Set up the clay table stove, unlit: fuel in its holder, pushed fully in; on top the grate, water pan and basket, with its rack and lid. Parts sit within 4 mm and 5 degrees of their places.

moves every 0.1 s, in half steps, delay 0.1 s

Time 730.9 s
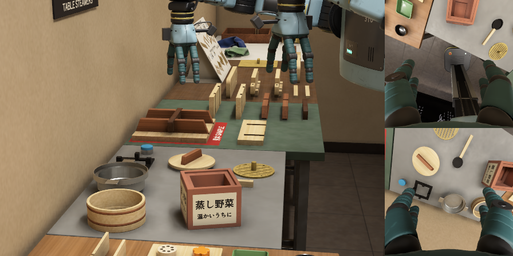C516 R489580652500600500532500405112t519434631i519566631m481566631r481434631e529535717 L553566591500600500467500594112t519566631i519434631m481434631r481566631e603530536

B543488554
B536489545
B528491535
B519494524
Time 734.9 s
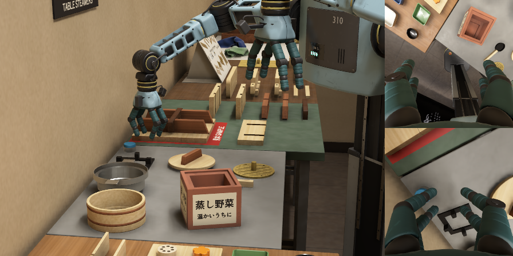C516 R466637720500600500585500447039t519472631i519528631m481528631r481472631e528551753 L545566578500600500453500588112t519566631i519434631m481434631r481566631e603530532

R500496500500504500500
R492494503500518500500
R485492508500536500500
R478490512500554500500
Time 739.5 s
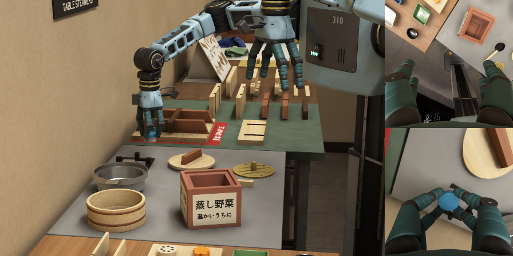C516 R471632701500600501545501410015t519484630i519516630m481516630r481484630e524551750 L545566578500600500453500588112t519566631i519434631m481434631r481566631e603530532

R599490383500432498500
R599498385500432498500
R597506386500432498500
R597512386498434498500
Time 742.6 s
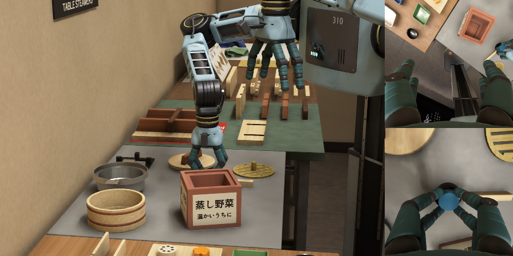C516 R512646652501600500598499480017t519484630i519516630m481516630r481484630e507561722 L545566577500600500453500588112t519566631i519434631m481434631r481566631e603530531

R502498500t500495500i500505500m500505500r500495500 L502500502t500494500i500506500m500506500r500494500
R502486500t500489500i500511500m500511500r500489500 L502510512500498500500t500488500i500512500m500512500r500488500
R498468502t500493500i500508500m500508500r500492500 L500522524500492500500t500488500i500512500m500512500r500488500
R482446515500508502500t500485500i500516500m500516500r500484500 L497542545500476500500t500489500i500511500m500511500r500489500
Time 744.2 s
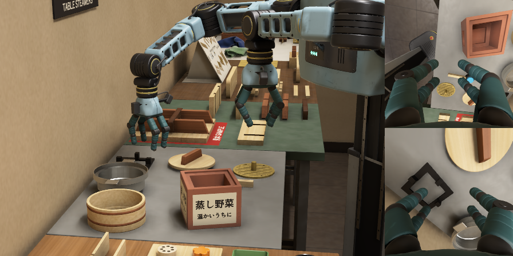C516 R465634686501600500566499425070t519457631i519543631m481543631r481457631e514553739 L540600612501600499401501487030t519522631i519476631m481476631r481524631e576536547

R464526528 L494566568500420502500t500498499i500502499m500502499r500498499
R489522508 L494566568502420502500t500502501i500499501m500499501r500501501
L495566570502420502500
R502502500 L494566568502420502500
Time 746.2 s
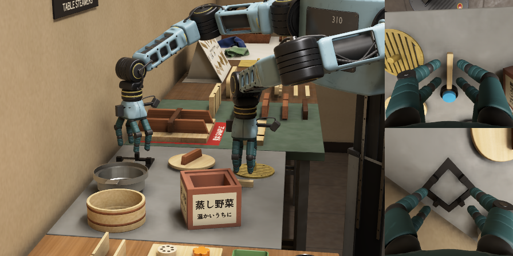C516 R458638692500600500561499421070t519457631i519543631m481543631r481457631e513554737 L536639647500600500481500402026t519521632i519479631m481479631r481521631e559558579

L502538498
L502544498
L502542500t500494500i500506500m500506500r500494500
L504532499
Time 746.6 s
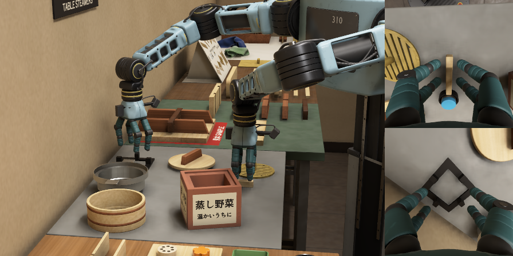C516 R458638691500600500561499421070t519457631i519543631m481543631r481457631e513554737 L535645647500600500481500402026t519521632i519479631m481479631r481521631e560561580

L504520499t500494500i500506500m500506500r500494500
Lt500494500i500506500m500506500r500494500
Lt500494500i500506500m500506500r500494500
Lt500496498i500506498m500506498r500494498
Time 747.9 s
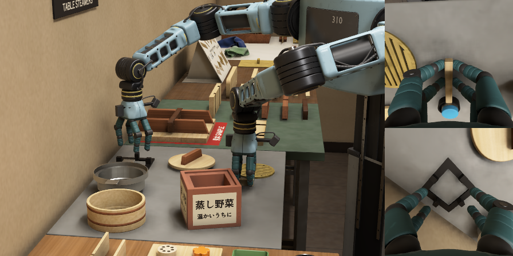C516 R458638692500600500561499421070t519457631i519543631m481543631r481457631e513554737 L536648647500600500481500402008t519512630i519488631m481488631r481512631e560562580

L524420458500498500500
L535414440
L543412424500496500500
L548414416498496500500
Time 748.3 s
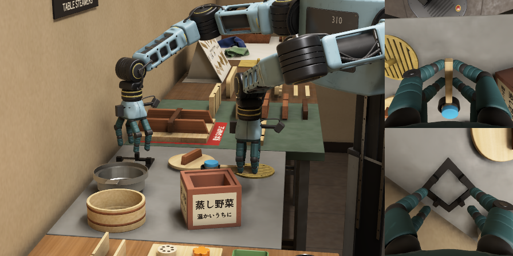C516 R458638692500600500561499421070t519457631i519543631m481543631r481457631e513554737 L540635640500600500482500402008t519512630i519488631m481488631r481512631e562553569

L551420411498496500500
L553426409498496500500
L556436404500494500500
L557446398
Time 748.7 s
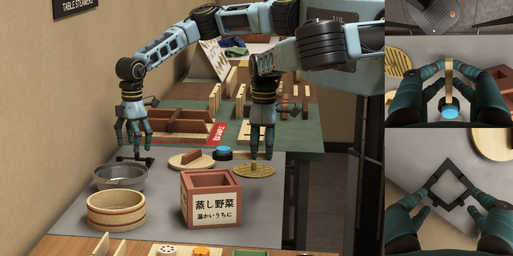C516 R458638691500600500561499421070t519457631i519543631m481543631r481457631e513554737 L547622625499600500484500401008t519512630i519488631m481488631r481512631e571544553

L560462393500496498500e595466406
L562480393498496498500e600476415
L558518402498496498500e592496431
L548554416498494498500
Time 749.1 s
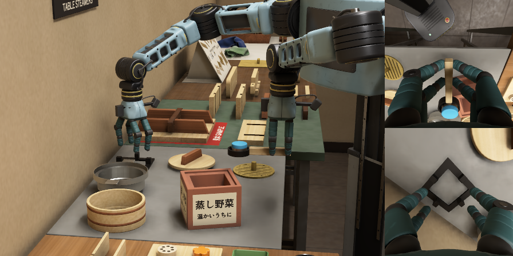C516 R458638691500600500561499421070t519457631i519543631m481543631r481457631e513554737 L556616610499600501486501401008t519512630i519488631m481488631r481512631e583540541

L533590442
L521606464500496500500
L512606484
L507592493498498500500
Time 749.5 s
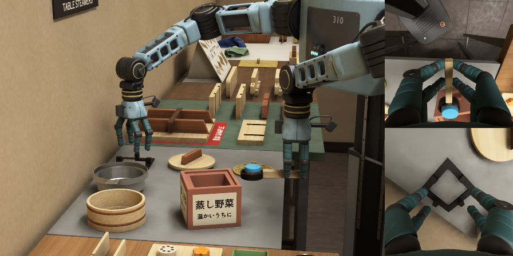C516 R458638691500600500561499421070t519457631i519543631m481543631r481457631e513554737 L562628598500600500489500401008t519512630i519488631m481488631r481512631e593545534

L506568499
L504546501
L504524499
L502510500500500502500
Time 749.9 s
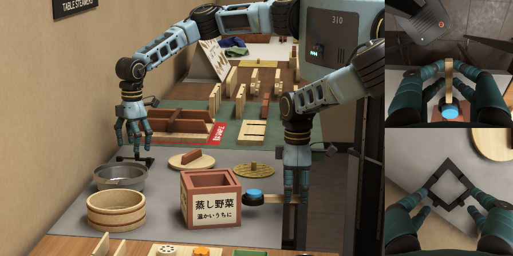C516 R458638691500600500561499421070t519457631i519543631m481543631r481457631e513554737 L562642597501600500490500401008t519512630i519488631m481488631r481512631e591553535

hold
L502498500
hold
hold
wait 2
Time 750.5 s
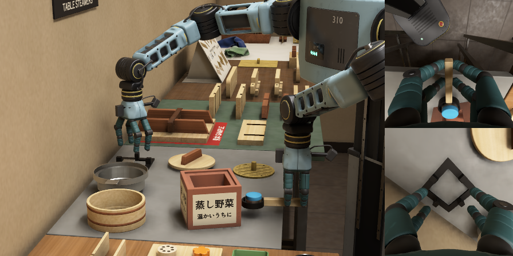C516 R458638691500600500561499421070t519457631i519543631m481543631r481457631e513554737 L562643597500600500490500401008t519512630i519488631m481488631r481512631e591554535

L504498499
hold
Li500527485r500474485
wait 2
L498500498500500502500
L492500499503500504500
L480500499503498504500
L467500499502494502500
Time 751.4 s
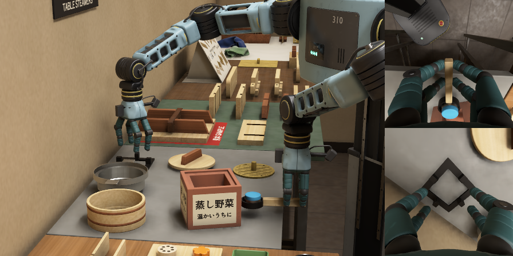C516 R458638691500600500561499421070t519457631i519543631m481543631r481457631e513554737 L561643597499600501490500400008t519512630i519488631m481488631r481512631e591554535

L454500503500488502500
L444498507500482502500
L437498510500478502500
L435498510500476502500
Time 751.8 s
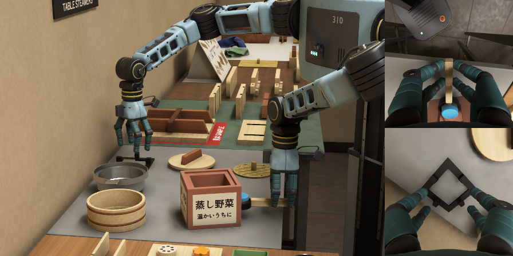C516 R458638691500600500561500421070t519457631i519543631m481543631r481457631e513554737 L552643598499600501499501400008t519512630i519488631m481488631r481512631e587555538

L436500508500476502500
L442500507500478502500
L450502504500482502500
L460502502500488502500
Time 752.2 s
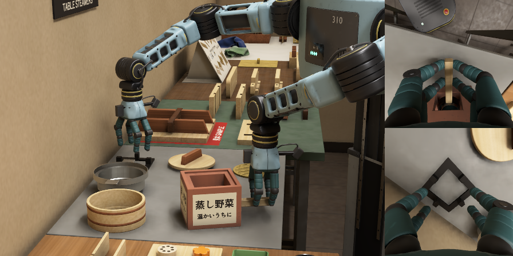C516 R458638691500600500561499421070t519457631i519543631m481543631r481457631e513554737 L542644600499600501511501401008t519512630i519488631m481488631r481512631e583556541

L470502501
L482500499
L491500497
hold
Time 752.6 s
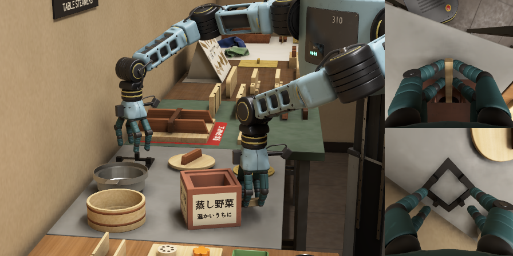C516 R458638691500600500561499421070t519457631i519543631m481543631r481457631e513554737 L537644600499600501515501401008t519512630i519488631m481488631r481512631e580558544

hold
L502498500
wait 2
R504506499 L502500500498500500500t500492497i500514494m500514494r500486494
R504514499 Lt500499500i500499500m500501500r500501500
R504528499 Lt500502500i500498500m500498500r500502500
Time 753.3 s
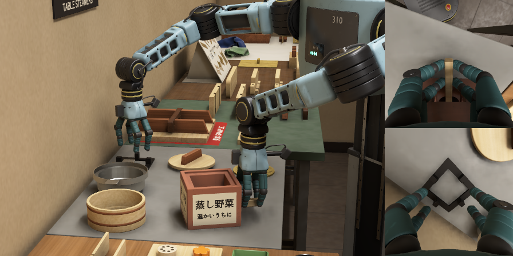C516 R458638691500600500561499421070t519457631i519543631m481543631r481457631e513555737 L536644600499600500515500401009t519512631i519487631m481488631r481512631e580558544

R502538498 Lt500504500i500496500m500496500r500504500
R504544497 Lt500507500i500494500m500493500r500507500
R502540500502500502500t500506500i500494500m500494500r500506500 Lt500507500i500494500m500493500
R504530499 Li500496500m500495500
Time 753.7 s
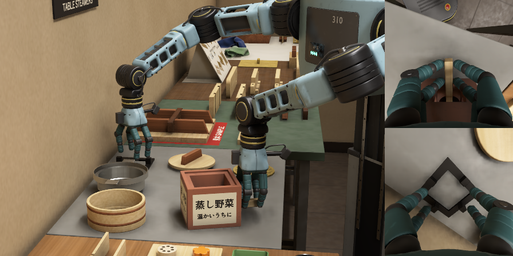C516 R458644691501600500561499421070t519457631i519543631m481543631r481457631e512557735 L536644600499600500515500401017t519516631i519483631m481484631r481517631e580558544

R502520500t500506500
Rt500501500i500495500m500495500r500505500
Rt500501500i500498500m500498500r500502500
Rt500505500i500494500m500494500r500506500
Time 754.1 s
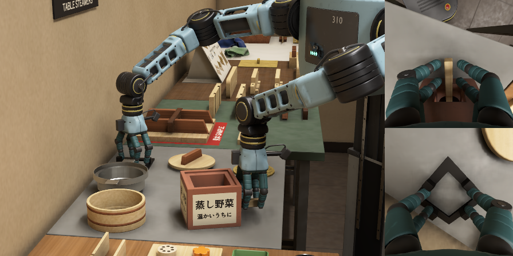C516 R458649691500600501561500421059t519462631i519537631m481537631r481463631e512558733 L536644600499600500515500401026t519521631i519479631m481479631r481521631e580558544

R504498499t500509500i500489499m500489499r500511499
Ri500488499m500488499r500513499
Rt500508499
Ri500488498
R502496500 L504496499
R502484500 L504486499
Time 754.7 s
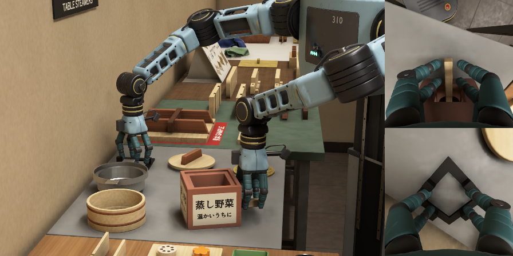C516 R458649691500600501561501421055t518465631i519535631m481535631r481465631e512558734 L536644600499600500515500401026t519521631i519479631m481479631r481521631e580558544

R504466497 L506472499
R510432484498498500500 L515448496500508500500
R521406468500496500500e504464515 L533428491500516500500
R537398440500494500500 L556422483500526498500e535448466
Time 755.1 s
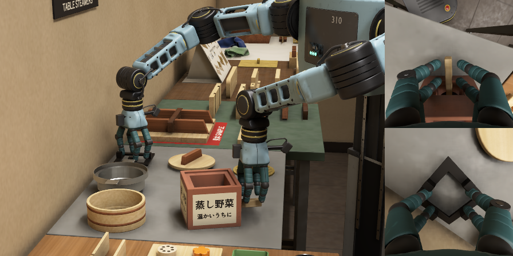C516 R458643690500600500561500421055t518465631i519535631m481535631r481465631e512557735 L537639599499600500513500401026t519521631i519479631m481479631r481521631e580556543

R553408415500492500500 L572430479500530498500
R564430393500490500500 L568450479500524498500
R571450382500488500500 L550468484500516498500
R572464375500488500500 L529484491
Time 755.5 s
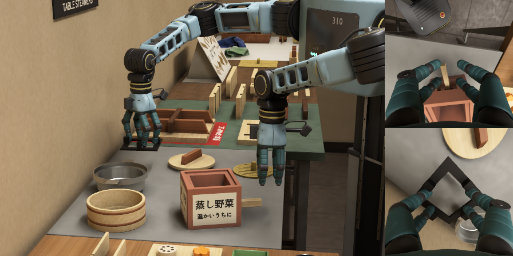C516 R467628676499600500565501424054t518465631i519535631m481535631r481465631e512552736 L548628596499600500498500400026t519521631i519479631m481479631r481521631e588548537

R574470375500488498500e468494436
R574470375500488498500e466492424
R574470375498488498500e467490416
R576470375498488500500
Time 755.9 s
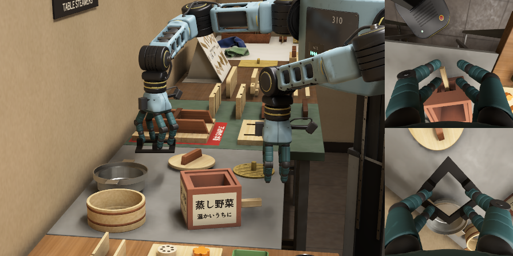C516 R480623652500600501571501429054t518465631i519535631m481535631r481465631e505551722 L550627596500600500496500400026t519521631i519479631m481479631r481521631e590546535

R576472377498488500500 L504498499
R576470377500490500500
R574472377500490500500
R574470377498490498500
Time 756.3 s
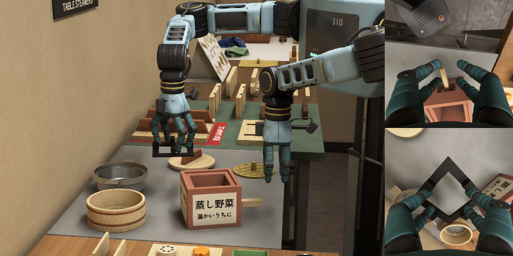C516 R492619631500600501575501434054t518465631i519535631m481535631r481465631e501550706 L550626595500600500496500400026t519521631i519479631m481479631r481521631e590547535

R574472377498488500500
R574472377498488500500
R574478379498488500500
R571492386
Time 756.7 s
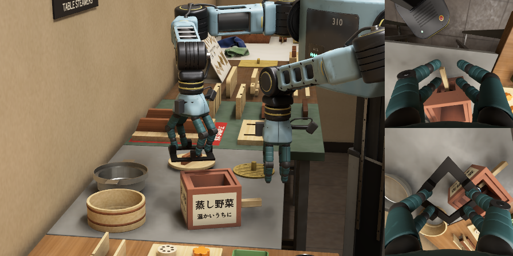C516 R504615610500600501579501439054t518465631i519535631m481535631r481465631e502550686 L550626595500600500496500400026t519521631i519479631m481479631r481521631e590547535

R563510397498494500500
R543526428498496500500
R524532462
R508524489
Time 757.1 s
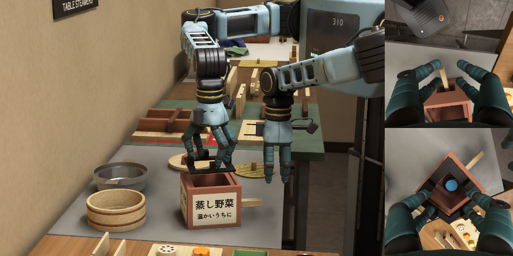C516 R512617596500600501581501441054t518465631i519535631m481535631r481465631e506551673 L550627595500600500496500400026t519521631i519479631m481479631r481521631e590547535

hold
hold
R501500504
hold
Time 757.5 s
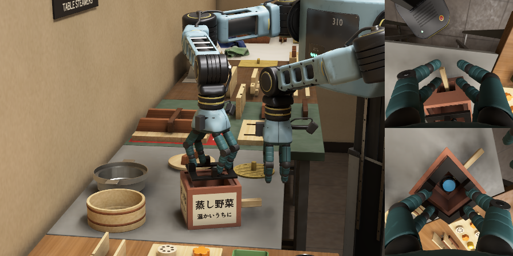C516 R512620595500600500581500441054t518465631i519535631m481535631r481465631e507553671 L550626595500600500496500400026t519521631i519479631m481479631r481521631e590547535

hold
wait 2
R501496504 L501500506
hold
R501496504
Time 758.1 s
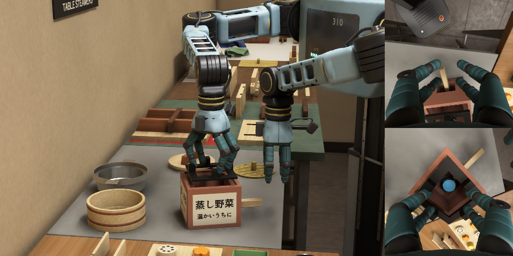C516 R512620595500600500581500441054t518465631i519535631m481535631r481465631e507553671 L550627595500600500496500400026t519521631i519479631m481479631r481521631e590547535

L502498502
L502498502
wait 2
R503500506504500497500
R503504508508500497500i499488498m499489498r499511498
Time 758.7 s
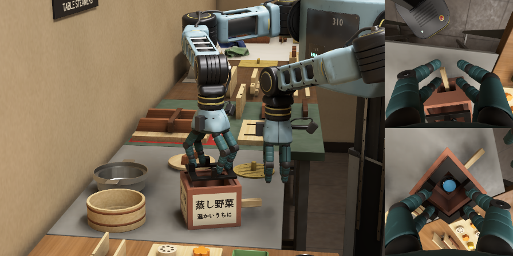C516 R512620596500600501581500441054t518465631i519535631m481535631r481465631e507553671 L550627596500600500496500400026t519521631i519479631m481479631r481521631e590547535

R503508506510500496500
R501510504508500497500i499488498m499489498r499511498
R502510502506500497500i499488498m499489498r499511498
R500510502i499489498m499489498r499511498
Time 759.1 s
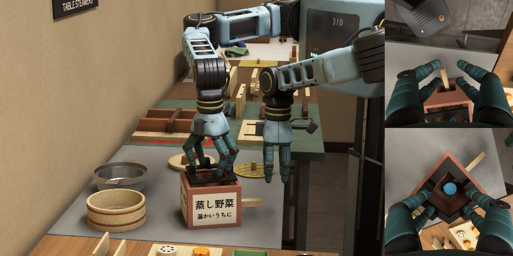C516 R512622596502600505581501441054t518465631i519535631m481535631r481465631e508554669 L550627596500600500496500400026t519521631i519479631m481479631r481521631e590547536

R500506500i499489498m499489498r499511498
R498502498i499488498m499489498r499511498
R497500496i499488499m499489499r499511499
R497498496
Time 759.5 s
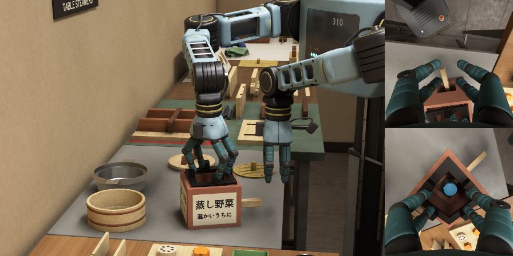C516 R512623596503600506581501441054t518465631i519535631m481535631r481465631e509555668 L550627596500600500496500400026t519521631i519479631m481479631r481521631e590547536

R500500498496500503500
R502502502494500503500i499489498m499489498r499512498
R503504504493500505500i499489498m499489498r499512498
R503504504492500503500i499489498m499489498r499512498
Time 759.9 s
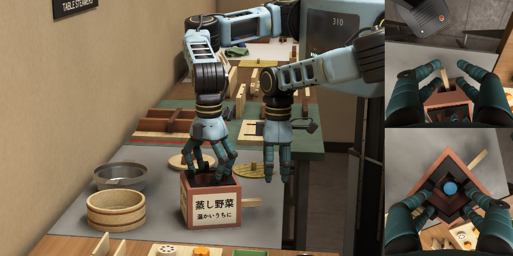C516 R512624595501600504581501441054t518465631i519535631m481534631r481465631e508555669 L550626596500600500496500400026t519521631i519479631m481479631r481521631e590547536

R503504504493500505500i499489498m499489498r499512498
R505504503i499489498m499489498r499511498
R505502503496500503500i499489498m499489498r499511498
Ri499489498m499489498r499511498
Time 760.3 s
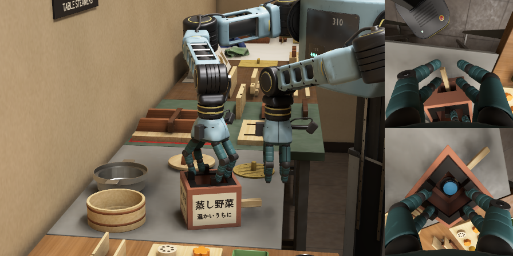C516 R512625596499600501581501441054t518465631i519535631m481534631r481465631e508555670 L550627596500600500496500400026t519521631i519479631m481479631r481521631e590547536

Ri499489499m499490499r499512499
Ri499489499m499490498r499512498
Ri499489499m499490498r499512498
Ri499489499m499490499r499512499
R502496502i499489499m499490499r499512499
Ri498489499m498490499r498512499
Ri498489498m498489498r498512498
Ri498489498m498489498r498512498
R500500502t501504500i499493499m499493499r499507499
Rt500501500i500499500m500499500r500501500
R500500502500500502500t500498500i500502500m500502500r500498500
Rt500496500i500504500m500504500r500496500
R500496502t500493500i500507500m500507500r500493500
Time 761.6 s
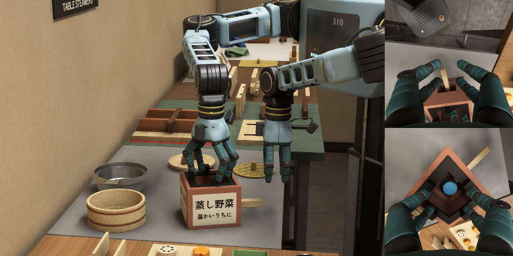C516 R512625596499600500581501441057t518463631i519536631m481536631r481464631e508555671 L550626596500600500496500400026t519521631i519479631m481479631r481521631e590547536

R502486502t500494500i500507500m500507500r500493500
R500468502t500497500i500504500m500505500r500496500 L497500505500498502500
R491444497m500502500r500499500 L483502509501492504500
R480426491500500498500 L464508514500482510500
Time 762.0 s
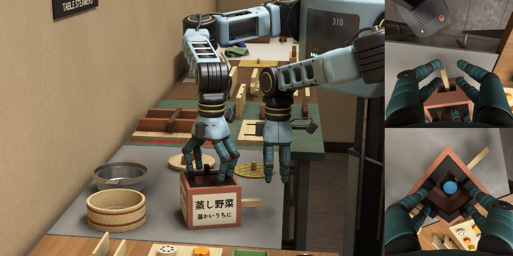C516 R512623595498600500581502441070t518457631i519543631m481543631r481457631e507554671 L550627596500600500496500400026t519521631i519479631m481479631r481521631e590547536

R465420481 L435518522499468518500
R456428479 L425528524499462520500
R461446482500500498500 L443534521499472516500
R474466488 L467532511
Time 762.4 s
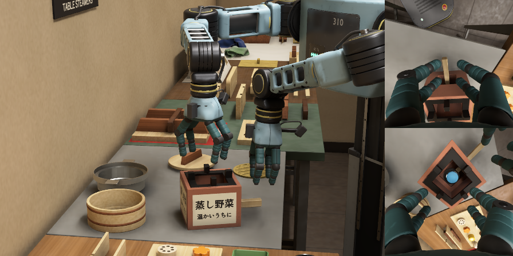C516 R506610592499600500581501441070t518457631i519543631m481543631r481457631e508548668 L539630599491600499513500401026t519521631i519479631m481479631r481521631e583551540

R489482494 L491522505
R498492498
hold
hold
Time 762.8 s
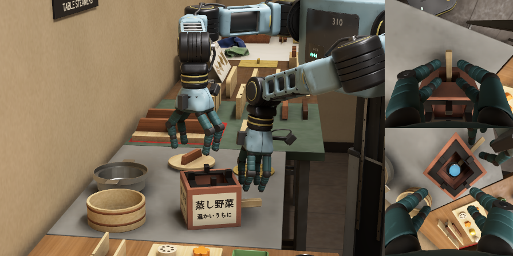C516 R503607591500600500581500441070t518457631i519543631m481543631r481457631e509548667 L537634600488599498517500401026t519521631i519479631m481479631r481521631e582552541

hold
L500508502
L500518502
L500530502
